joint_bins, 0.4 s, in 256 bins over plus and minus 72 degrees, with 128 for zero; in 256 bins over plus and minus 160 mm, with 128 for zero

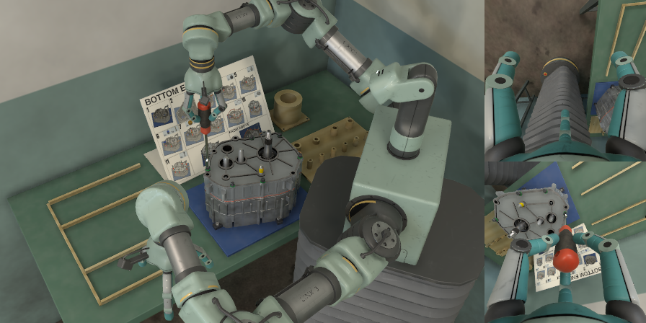R joints 124 16 -107 78 -94 111 -155, 520 -67 386, 0 0 -100, 100 -7 0, 27, tips 0 -20 146, 19 11 146, -20 12 146. L joints 117 67 -97 111 -120 128 -11, 409 369 312, 0 0 -100, 98 -19 0, 142, tips 0 82 146, 71 -41 147, -71 -41 147. Torso joints 351. Base. Camera 53 927 1295, 24 -67 -70, -94 -35 0

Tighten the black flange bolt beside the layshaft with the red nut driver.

127 128 128 128 128 127 128 21 128 128 128 128 128 128 128 128 128 128 128 128 128 128 128 128 255 128 128 128 128 128 128 128 128 128 128 128 128 128
